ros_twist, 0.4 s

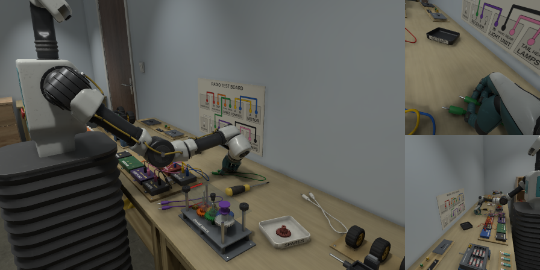R 579 -181 -5, -26 31 -91, 77 64 0, 0, tips 19 35 105, 19 56 106, 7 43 72, -10 40 63, -21 39 57. Base. Camera -101 -1042 533, 53 79 -31, 82 -57 -3

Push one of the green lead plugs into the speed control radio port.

twist: {linear: {x: 0.000, y: 0.001, z: 0.007}, angular: {x: 0.00, y: 0.00, z: 0.00}}
gripper: {position: 0.000}
thumb: {thumb_x: 0.000, thumb_y: 0.000, thumb_z: 0.000}
index: {index_x: 0.000, index_y: -0.003, index_z: 0.001}
middle: {middle_x: 0.000, middle_y: 0.001, middle_z: -0.012}
ring: {ring_x: 0.000, ring_y: 0.000, ring_z: -0.011}
little: {little_x: -0.001, little_y: 0.002, little_z: -0.008}
cmd_vel: {linear: {x: 0.000, y: 0.000}, angular: {z: 0.000}}
